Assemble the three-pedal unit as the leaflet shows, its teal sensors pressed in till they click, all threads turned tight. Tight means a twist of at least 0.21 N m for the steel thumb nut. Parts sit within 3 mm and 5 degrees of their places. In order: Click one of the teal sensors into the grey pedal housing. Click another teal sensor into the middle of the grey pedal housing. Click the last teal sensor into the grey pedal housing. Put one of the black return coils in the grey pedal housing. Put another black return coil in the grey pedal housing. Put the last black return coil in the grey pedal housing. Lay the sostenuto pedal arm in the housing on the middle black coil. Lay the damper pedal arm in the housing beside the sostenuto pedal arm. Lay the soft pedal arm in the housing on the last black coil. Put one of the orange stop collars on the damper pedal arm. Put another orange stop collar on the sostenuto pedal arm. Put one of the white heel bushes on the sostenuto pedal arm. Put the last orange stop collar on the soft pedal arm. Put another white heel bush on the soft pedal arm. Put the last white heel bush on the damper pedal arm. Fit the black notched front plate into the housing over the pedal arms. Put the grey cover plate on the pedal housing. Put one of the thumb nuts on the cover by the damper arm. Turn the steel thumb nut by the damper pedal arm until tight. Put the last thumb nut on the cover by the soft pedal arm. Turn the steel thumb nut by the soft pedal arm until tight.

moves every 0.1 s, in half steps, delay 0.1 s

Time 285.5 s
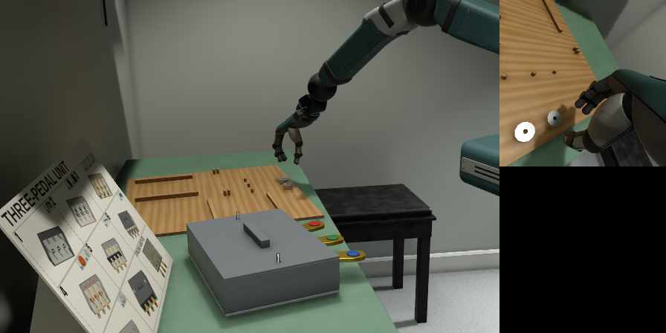C516 R524603629500600500433501574039t515520624i524574625m506574625e596502555

R492516499
R482534497500498500500
R476550496500496500500
R478552495
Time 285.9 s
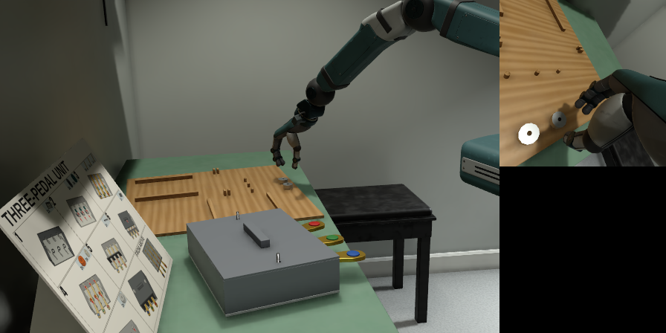C516 R522608629500600500433501574039t515520624i524574625m506574625e594505555

R486548495
R494540498
R498524500
R500508500
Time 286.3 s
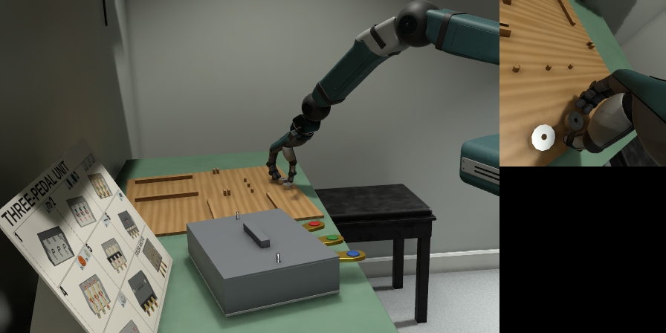C516 R520617628500600500432501573039t515520624i524574625m506574625e591514557

hold
Rt500505500i500495500m500495500
hold
Rm500495500
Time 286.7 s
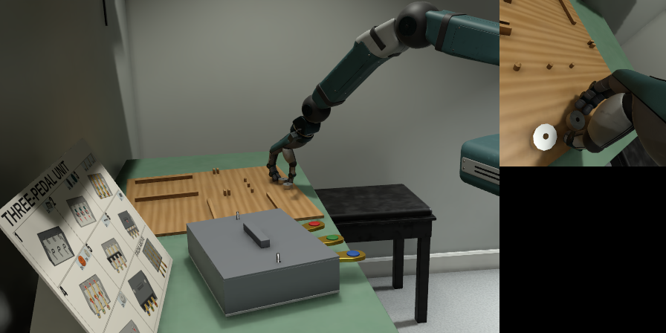C516 R520617628500600500432500573032t515523624i524570625m506571625e591514557

Rt500503500i500495500m500495500
Rt500503500m500495500
Rt500503500i500496500m500495500
Rt500504500i500495500m500495500
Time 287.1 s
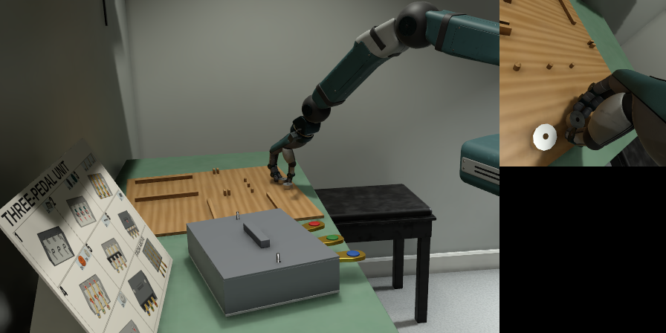C516 R520617628500600500432500573025t515526624i524566625m506565625e591514557

Rt500499500m500497500
Rt500501500i500499500m500499500
Rt500506498i500499499m500497498
Rt501512497i499497499m500496498
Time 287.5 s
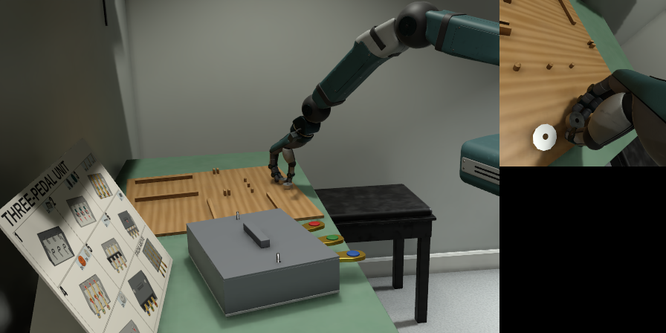C516 R520617628500600500432500573023t515526624i524564625m506563626e591514557

Rt501514496i499495498m500494497
hold
Rt501512497i499494498
hold
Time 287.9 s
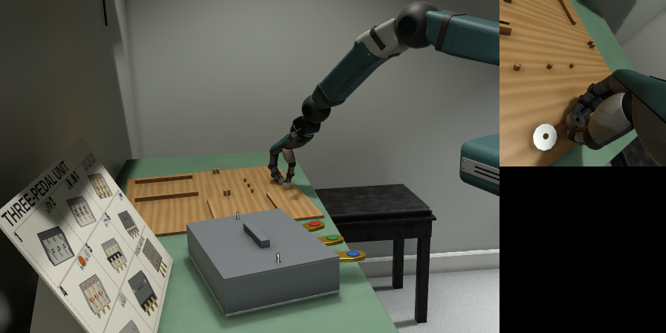C516 R520617628500600500432500573020t516528624i524564625m507563625e591514557

hold
R500476500
R497454492500498500500
R490446463500494500500
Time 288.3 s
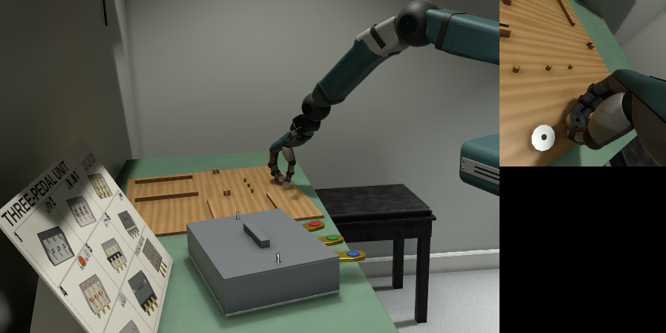C516 R520615628500600500432500573020t516528624i523563625m507563625e592513557

R481460427500490500500
R474470406500486500500
R471478398500484500500
R471480394500484500500
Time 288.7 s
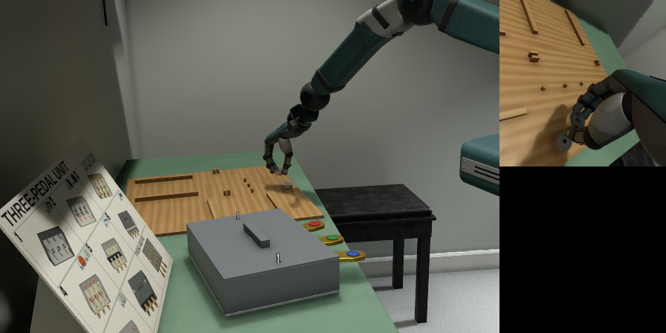C516 R515606611500600501425499566020t516528624i523563625m507563625e591499548

R469482394498484500500
R469480392498484498500
R469482392498482498500
R469480392500482500500
